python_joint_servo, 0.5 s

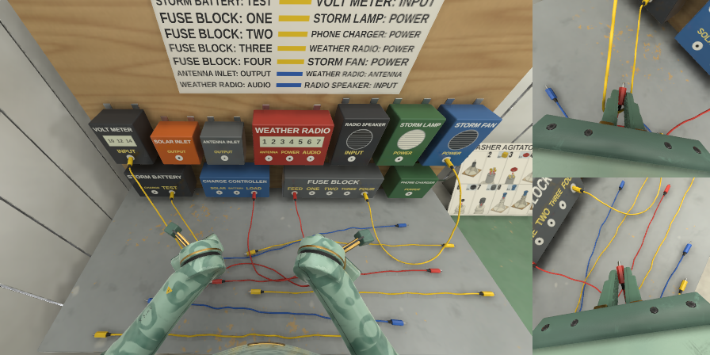R joints -3 3 -35 125 17 -143 127, 326 -184 947, 36 -46 -82, -79 -62 0, 11. L joints -1 13 -35 119 14 -120 109, 365 198 906, 46 37 -81, 61 -79 -1, 11. Torso joints 440. Base. Head 0 47. Camera 117 2 1477, 68 0 -74, 0 -100 0
right.servo_j([-0.053, 0.056, -0.610, 2.179, 0.304, -2.503, 2.211])
right.gripper.move(0.011)
left.servo_j([-0.013, 0.221, -0.606, 2.073, 0.240, -2.092, 1.904])
left.gripper.move(0.011)
torso.move(0.440)
base.move(0.000, 0.000, 0.000)
head.move(0.000, 0.826)

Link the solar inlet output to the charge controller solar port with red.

right.servo_j([-0.023, 0.052, -0.616, 2.188, 0.328, -2.505, 2.162])
right.gripper.move(0.000)
left.servo_j([-0.004, 0.201, -0.655, 2.070, 0.239, -2.087, 1.879])
left.gripper.move(0.000)
